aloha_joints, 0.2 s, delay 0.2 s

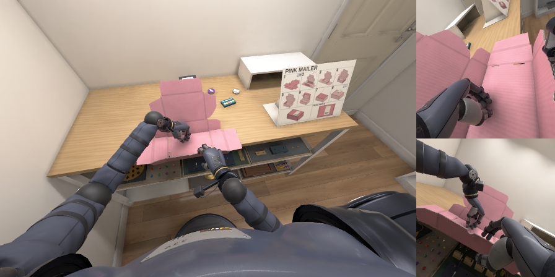R joints -19 13 -35 132 -29 -47 42, 398 -38 874, 47 27 -84, 87 5 50, 39, tips 15 20 125, 24 74 125, 7 74 125, -10 40 66, -21 39 59. L joints 38 18 -43 85 48 -70 -10, 551 37 818, -10 0 -99, -63 77 7, 6, tips 15 -37 124, 24 -58 126, 6 -56 125, -10 -40 66, -22 -39 60. Torso joints 711. Base. Head -10 55. Camera 117 -12 1413, 57 -10 -81, -18 -98 0
[0.656, 0.310, -0.758, 1.477, 0.834, -1.223, -0.182, 0.06, 0.015, -0.037, 0.124, 0.024, -0.058, 0.126, 0.006, -0.056, 0.125, -0.010, -0.040, 0.066, -0.022, -0.039, 0.060, -0.324, 0.231, -0.610, 2.301, -0.501, -0.812, 0.734, 0.40, 0.015, 0.020, 0.125, 0.024, 0.074, 0.125, 0.007, 0.074, 0.125, -0.010, 0.040, 0.066, -0.021, 0.039, 0.059, 0.711, 0.000, 0.000, 0.000, -0.176, 0.951]

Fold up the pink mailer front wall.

[0.648, 0.302, -0.767, 1.437, 0.832, -1.211, -0.195, 0.19, 0.015, -0.037, 0.124, 0.024, -0.059, 0.126, 0.009, -0.080, 0.132, -0.010, -0.040, 0.067, -0.021, -0.039, 0.060, -0.199, 0.253, -0.634, 2.327, -0.403, -1.008, 0.592, 0.66, 0.015, 0.007, 0.125, 0.024, 0.086, 0.125, 0.007, 0.086, 0.125, -0.010, 0.040, 0.067, -0.021, 0.039, 0.059, 0.710, 0.000, 0.000, 0.000, -0.176, 0.951]
